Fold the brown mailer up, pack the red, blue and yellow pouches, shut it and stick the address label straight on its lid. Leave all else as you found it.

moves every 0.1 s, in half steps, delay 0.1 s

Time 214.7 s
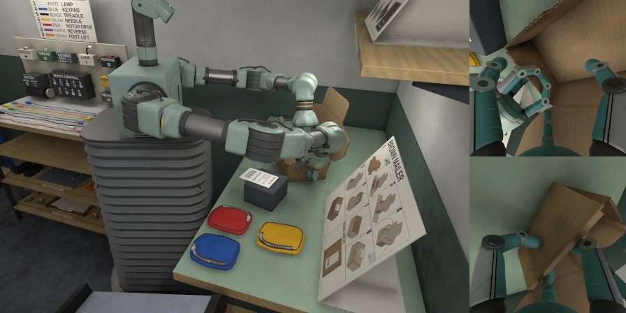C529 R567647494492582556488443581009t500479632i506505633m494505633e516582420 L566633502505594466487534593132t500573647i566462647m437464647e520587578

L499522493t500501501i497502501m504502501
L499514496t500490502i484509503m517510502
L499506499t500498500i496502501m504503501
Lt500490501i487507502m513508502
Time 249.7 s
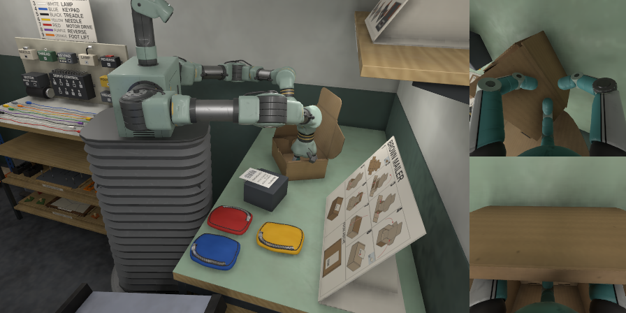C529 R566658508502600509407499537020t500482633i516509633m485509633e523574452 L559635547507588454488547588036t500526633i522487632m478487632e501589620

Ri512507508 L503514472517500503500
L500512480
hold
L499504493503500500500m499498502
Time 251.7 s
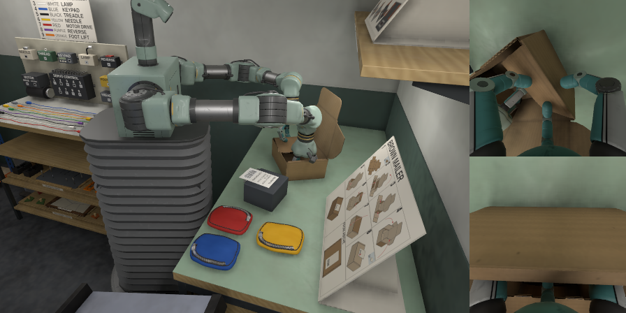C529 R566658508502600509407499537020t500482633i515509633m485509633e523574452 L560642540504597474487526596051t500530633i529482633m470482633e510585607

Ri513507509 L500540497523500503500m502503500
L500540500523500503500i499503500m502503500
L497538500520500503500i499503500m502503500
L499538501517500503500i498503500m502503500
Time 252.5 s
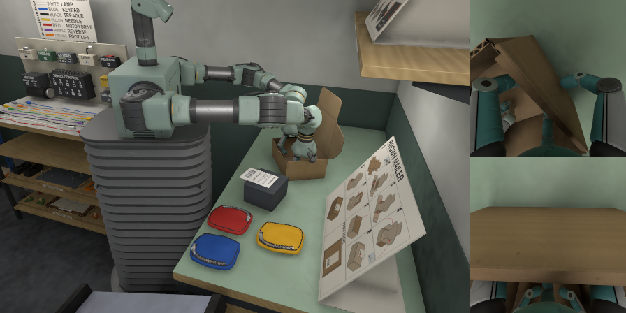C529 R566658508502600509407499537020t500482633i515509632m485509633e523574452 L560654539501600495487505599045t500530633i527484634m473485633e515586596

hold
Ri514507509
Lt500501500i499503500m501502500
Lt500497500i495503500m505503500
L499502504
Ri514507509 L499500507t500497500
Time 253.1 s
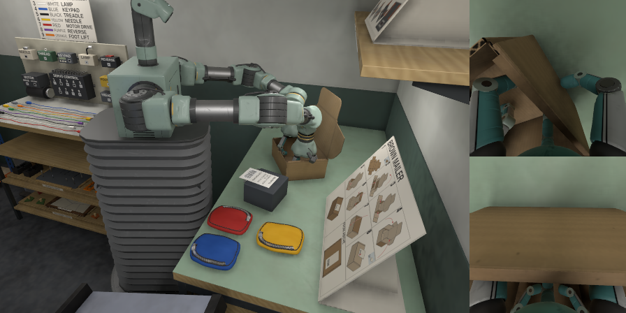C529 R566658508502600509407499537020t500482633i515509632m485509633e523574452 L560655539501600497486504599042t500529633i525485633m475485633e515586596

Li495504499m505504499
L499500507
Ri514506509 L499500507i495505499m505505499
L499500510
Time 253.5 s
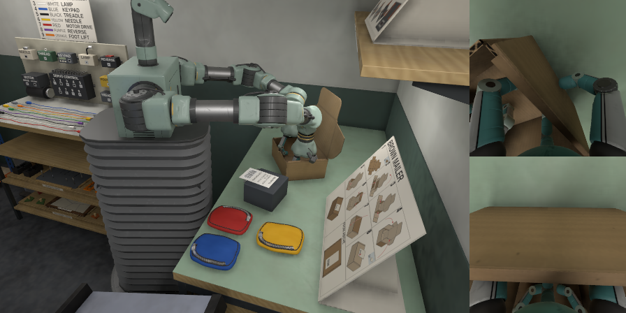C529 R566658508502600509407499537020t500482633i515509632m485509633e523574452 L560655540501600496487504599037t500528633i521485634m478485634e515586596

Li495506499m505505499
Ri515506509 L497500511t500501500
Li495507498m505506498
L499502510i494507498m506506498
Lm506507498
Li494507498
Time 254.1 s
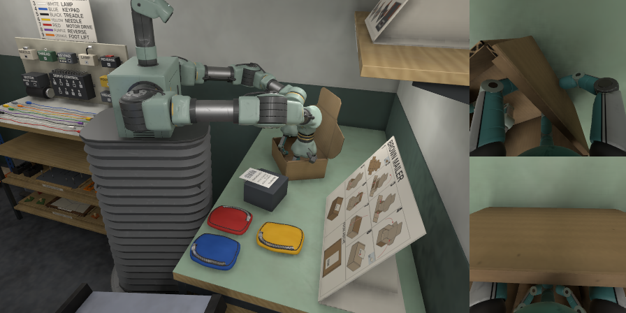C529 R566658508502600509407499537020t500482633i515510632m485509633e523574452 L560655540501600496487504599036t500528633i519485635m481485635e515586597

Lm505507498
Ri516505509 Li494508498m506507498
hold
Li494508498m506507498
Li493508497m506508497
Ri517505509 Lm506508497
Li493509497m506508497
L499502510497498500500m506508497
L499500510490498499500i493509497m507508497
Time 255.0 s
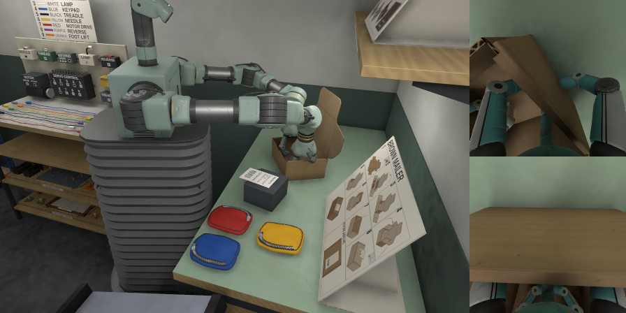C529 R566658508502600509407499537020t500482633i515510632m485509633e523574452 L560654540501600496487504599030t500529633i515486636m484487636e515586596

Ri517504509 L499500510484498499500
L499498510482500499500t500504501i493509497m507508497
L499498507483500497500i493509496m507508497
Ri517504509 L499496507484500499500i492509496m507508497
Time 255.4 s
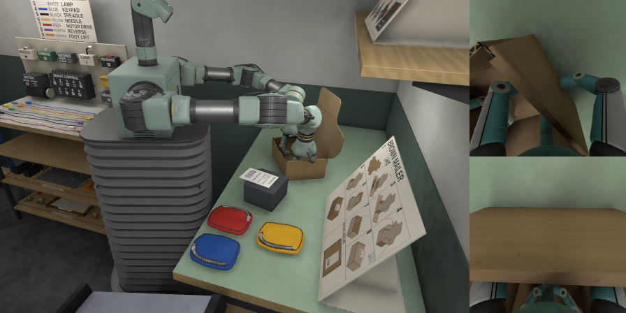C529 R566658508502600509407499537020t500482633i515509632m485509633e523574452 L560654539502599489487511598027t500529633i513488637m487488636e513588600

L499496507489498497500t500501500i492510496m503506496
Li495508496m503506496
Ri518505509 Lt500491497i487513487m513512488
Lt500483492i479517475m522517478
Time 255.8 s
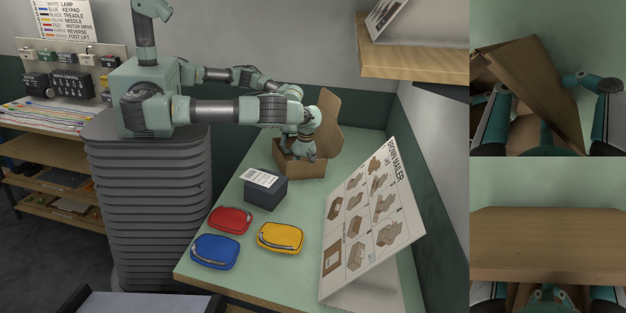C529 R566658508502600509407499537020t500482633i515509632m485509633e523574452 L559654539503598481487519597025t500532634i509490637m489490635e511590603

Lt500480489i475519469m525519471
L500498508500500500500i478517473m522517474
Li478514476m521513477
Lt500484490i474511477m526511478
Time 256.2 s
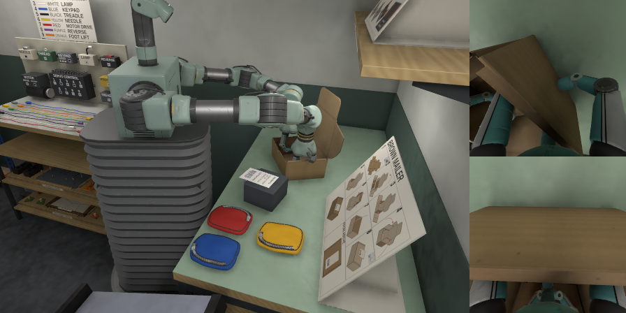C529 R566658508502600509407499537021t500482633i517509633m485509633e523573452 L560654540503598481487519597006t500522630i505500630m494500629e511590604

Lt500484490
Ri515505509 Lt500483490i473512475m527512476
Lt500482488i472512472m528512473
L500500497504500501500
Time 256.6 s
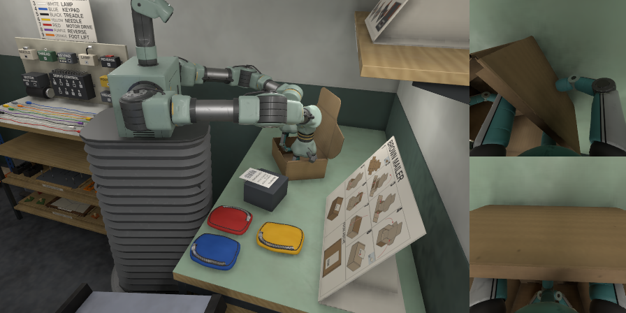C529 R566658508502600509407499537021t500482633i517509633m485509633e523574452 L560654540503598481487519597005t500522631i505501632m495501632e511590604

Ri514506509 L500502497514500503500
L500506497523500503500m528512471
L500508497525500503500
L500510500527500504500
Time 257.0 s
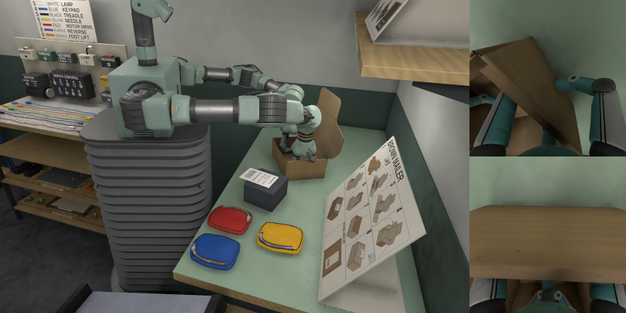C529 R566658508502600509407499537020t500482633i517509633m485509633e523574452 L560654540502599487487513598005t500522632i505501633m495501633e513588601

Ri514506509 L500512500527500504500t500481487
L499512501523500503500
L499510501516500501500
Lt500482487i472513470
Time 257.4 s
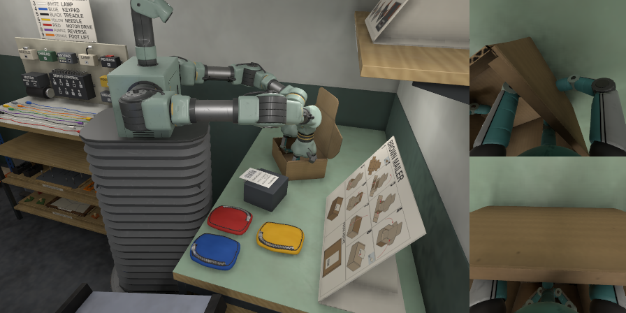C529 R566658508502600509407499537020t500482633i516509633m485509633e523574452 L560655541500600502486498599005t500522632i505501633m495501633e516585594

hold
hold
L499506501499500501500t500486493i478510481m521510481
Ri514506509 L499504501497500500500t500496498i493504495m507503495
L499504501494500500500t500501501i501500500m499500500
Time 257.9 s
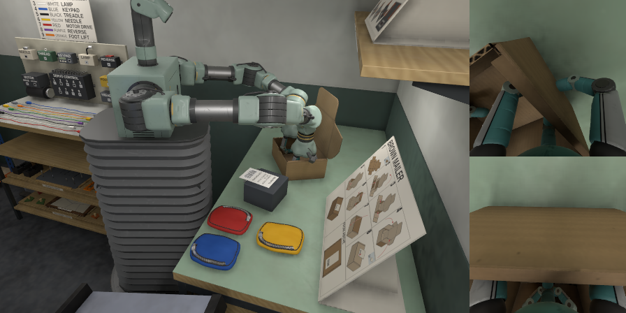C529 R566658508502600509407499537020t500482633i516509633m485509633e523574452 L560655541500600504486496599005t500522632i504500633m495500633e517584593

L500502500494502500500t500501503i502499500m498499500
L500500500493502499500t500502505i502499499m498499499
L500496500493502499500t500504507i503498499m497498499
L499494499493500499500t500511508i510492499m489492499
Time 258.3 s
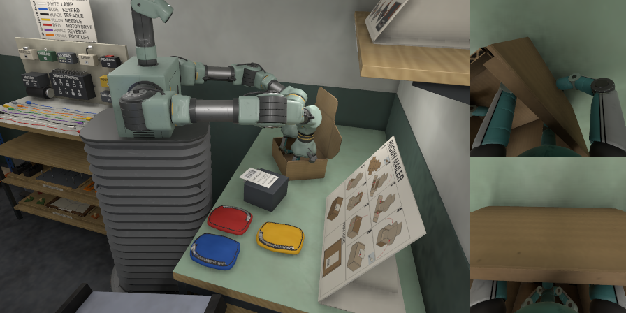C529 R566658508502600509407499537020t500482633i516509633m485509633e523574452 L560655541500600501487499599009t500524635i507499634m493499633e516585594

L499494499493500499500t500511505i517488499m484488500
L499494499494500500500t500506499m487490500
L499496499t500502496i508494500
Lt500499494i502498500m498498500
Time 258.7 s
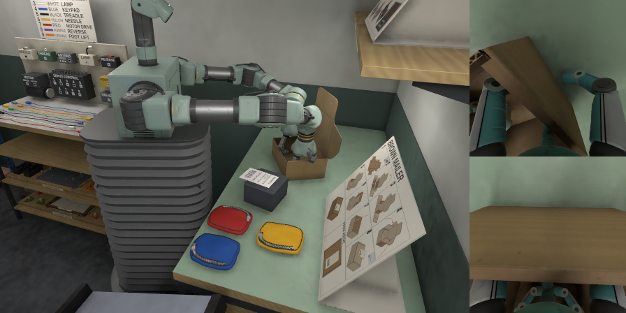C529 R566658508502600509407499537020t500482633i516509633m485509633e523574452 L560655541501600497487504599040t500534640i522488632m479488633e515586597

Ri513506509 Lt500498494
Lt500496495
Lt500495497
Lt500494499
hold
